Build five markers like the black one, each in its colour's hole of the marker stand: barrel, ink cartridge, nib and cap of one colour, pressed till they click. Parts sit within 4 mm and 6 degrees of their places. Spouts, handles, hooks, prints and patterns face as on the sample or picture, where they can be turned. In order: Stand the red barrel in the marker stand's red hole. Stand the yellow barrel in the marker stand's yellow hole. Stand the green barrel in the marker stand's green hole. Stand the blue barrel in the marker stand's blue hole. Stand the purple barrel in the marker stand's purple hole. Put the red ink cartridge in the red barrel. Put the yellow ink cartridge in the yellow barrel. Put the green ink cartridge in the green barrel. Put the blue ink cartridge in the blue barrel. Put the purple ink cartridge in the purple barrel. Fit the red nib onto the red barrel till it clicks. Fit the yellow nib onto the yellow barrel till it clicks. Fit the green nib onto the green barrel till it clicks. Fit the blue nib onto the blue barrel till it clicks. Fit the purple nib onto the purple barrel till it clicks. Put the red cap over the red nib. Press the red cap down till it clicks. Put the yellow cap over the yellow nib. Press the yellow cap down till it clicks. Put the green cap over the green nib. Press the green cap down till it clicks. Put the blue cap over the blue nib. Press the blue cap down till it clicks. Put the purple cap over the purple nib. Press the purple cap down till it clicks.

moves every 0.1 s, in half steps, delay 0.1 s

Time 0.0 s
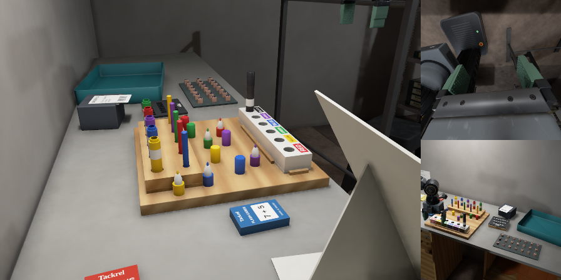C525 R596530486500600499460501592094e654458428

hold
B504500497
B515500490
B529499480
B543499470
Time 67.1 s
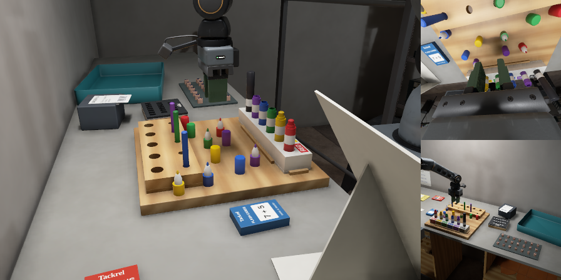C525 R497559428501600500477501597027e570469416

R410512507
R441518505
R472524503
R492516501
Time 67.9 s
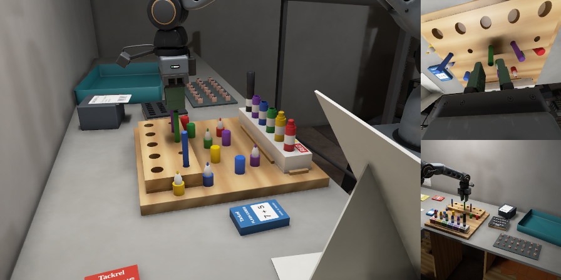C525 R478564430501600500477500597027e555482417

R500520500
R500524500
R500522500
hold
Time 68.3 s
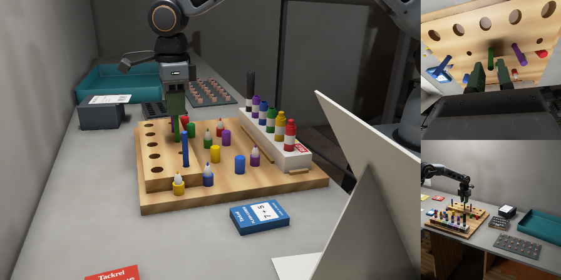C525 R478568430501600500477500597027e554483418

R500504500
hold
hold
R500500500500500500473
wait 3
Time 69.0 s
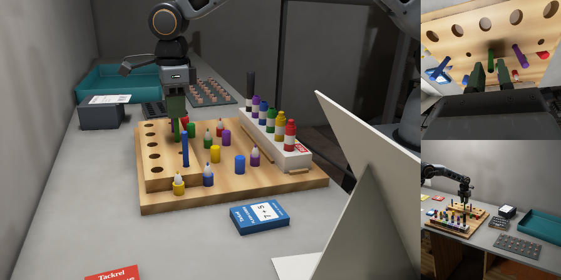C525 R478569430501600500477500597026e554483418

hold
hold
hold
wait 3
R500480500
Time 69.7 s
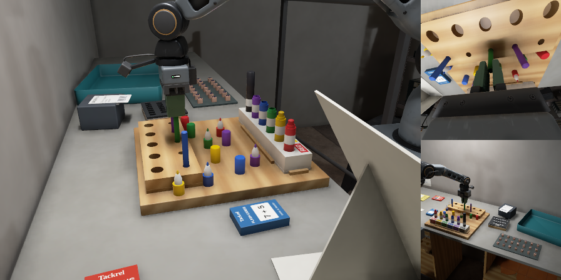C525 R478569430501600500477500597011e554483418

R500458500
R504436501
R513428502
R544434506
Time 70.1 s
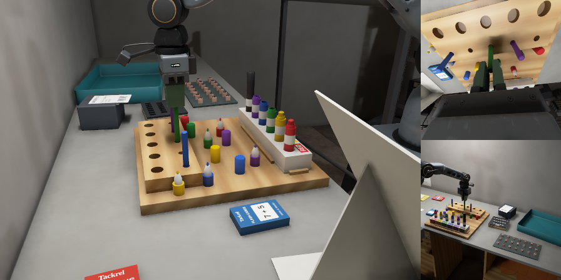C525 R478561430501600500477500597011e556480417

R577450510
R599462513
R606468515
R611472516
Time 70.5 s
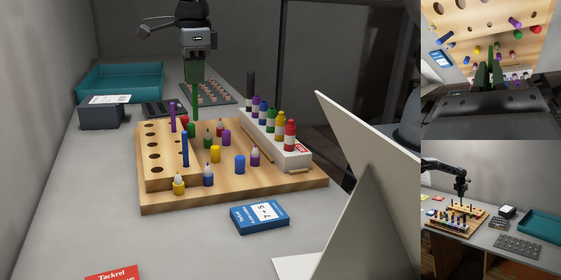C525 R491550431500600500477500597011e570470417

R613472515
R610470514
R608470515
R599478513
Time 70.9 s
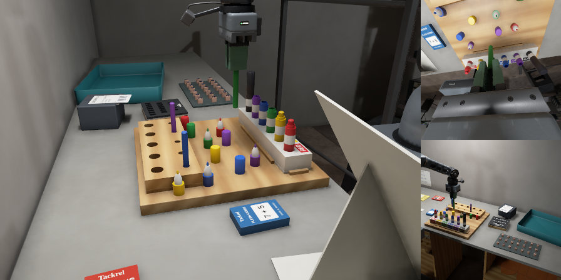C525 R514544434500600500477500597011e590460414

R586486511
R555504507
R527516504
R508514504
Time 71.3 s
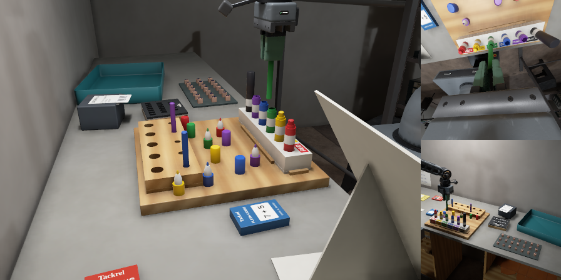C525 R532541436500600500477500597011e605457411

R503506501
hold
hold
R498512501
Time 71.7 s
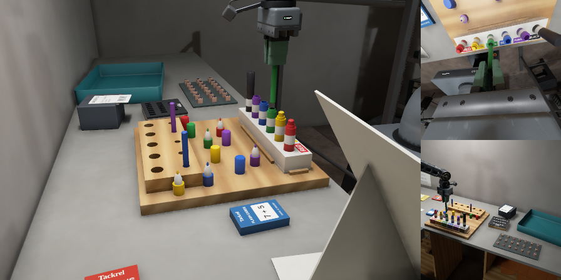C525 R533543436501600500477500597011e605457411

R498524501
R500530500
R500530500
R500528500
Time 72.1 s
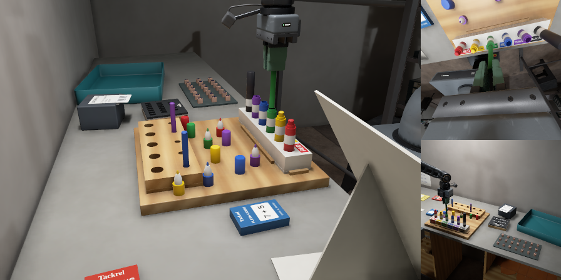C525 R532547436501600500477501597011e603457412

R500528500
R502528499
R500532500
R498542501
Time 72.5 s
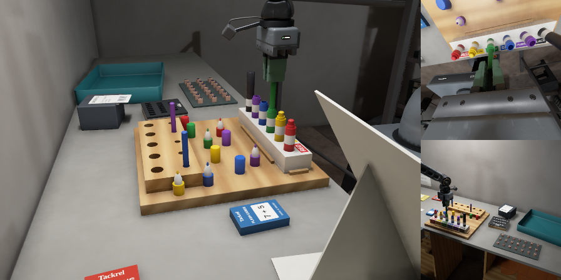C525 R533553436501600500477500597011e600458413

R500552500
R500554500
R500546500
R500534500
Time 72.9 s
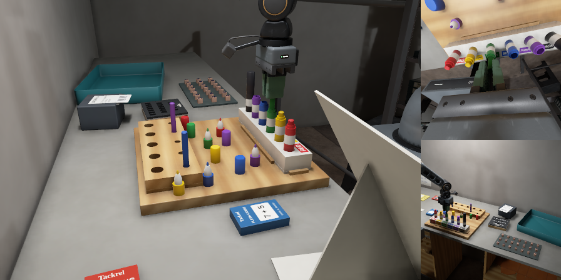C525 R532562436501600500477501597011e595459415

R500522500
R500512500
hold
hold
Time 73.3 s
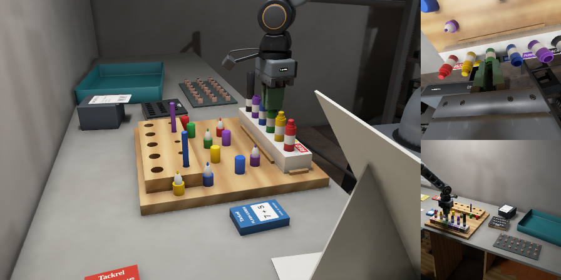C525 R532568436501600500477500597011e591460416

hold
R500500500500500500516
hold
hold
hold
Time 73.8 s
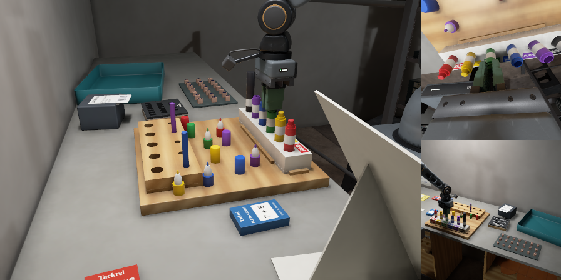C525 R532568436501600500477500597015e591460416

hold
hold
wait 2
R499482498
R494466496
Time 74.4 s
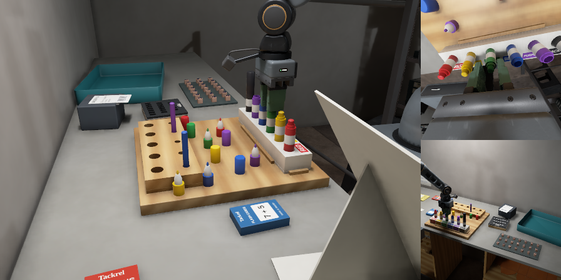C525 R532568436501600500477500597027e591460416

R475456481
R452460463
R430474447
R421490440
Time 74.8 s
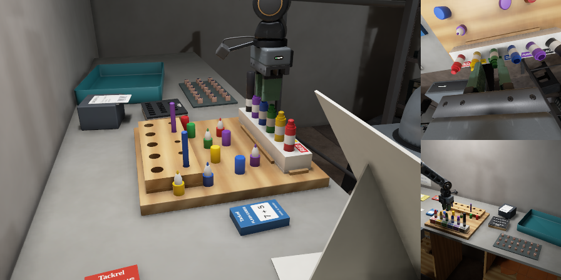C525 R527560432501600500477500597027e593459414

R418500437
R415502435
R415502435
R415504435
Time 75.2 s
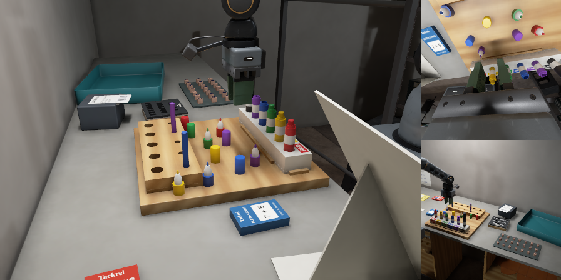C525 R508559418501600500477500597027e578465411

R417504435
R418504439
R427508446
R441514456
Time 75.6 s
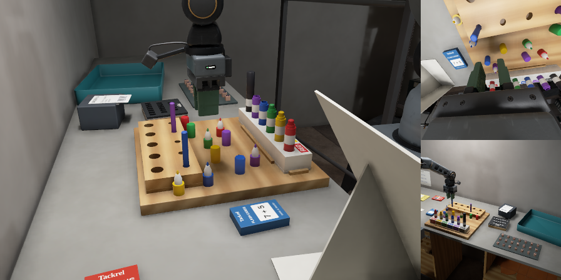C525 R493560407501600500477500597027e568470408

R463518472
R484520489
R497514497
hold
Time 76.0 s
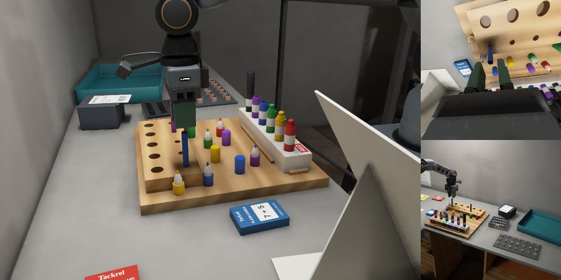C525 R485564401501600500477500597027e560476405

hold
hold
R501510502
R501518502
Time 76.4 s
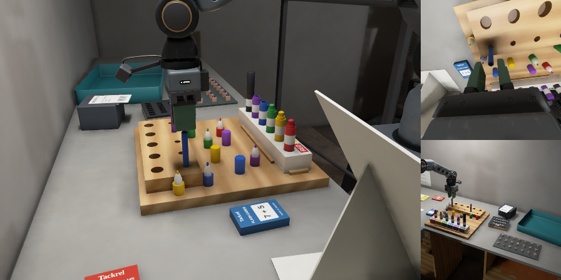C525 R485564400501600500477500597027e560476405

R500518500
R500510500
R500510500
R500514500
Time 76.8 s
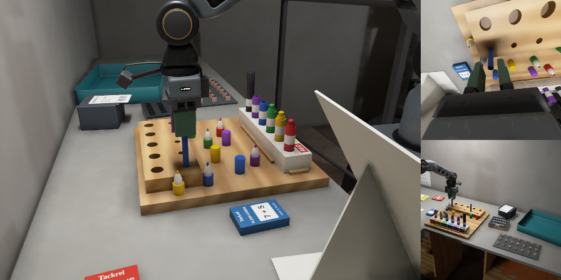C525 R485567401501600500477500597027e559477405

hold
hold
hold
R500500500500500500473
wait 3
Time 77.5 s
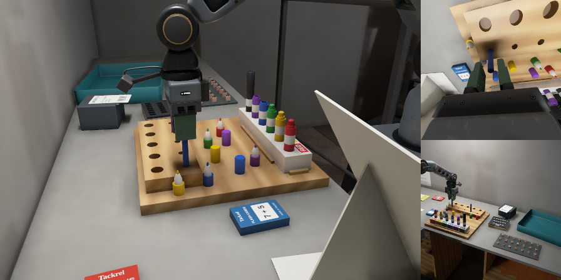C525 R485569401501600500477500597027e559477405

hold
hold
hold
hold
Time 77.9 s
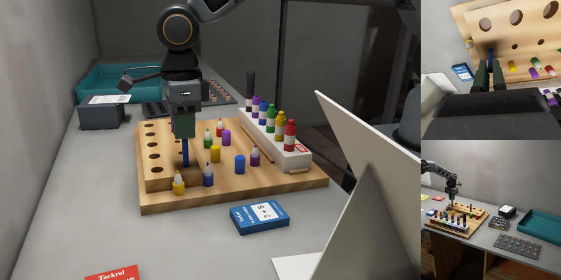C525 R485569401501600500477500597011e559477405

hold
hold
R500480500
R501460502
R503438503
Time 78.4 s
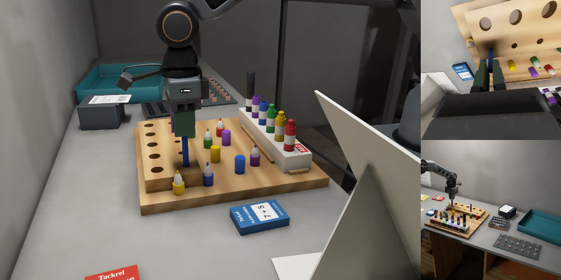C525 R485566401501600500477500597011e559477405

R509428509
R527436531
R550454555
R566468573
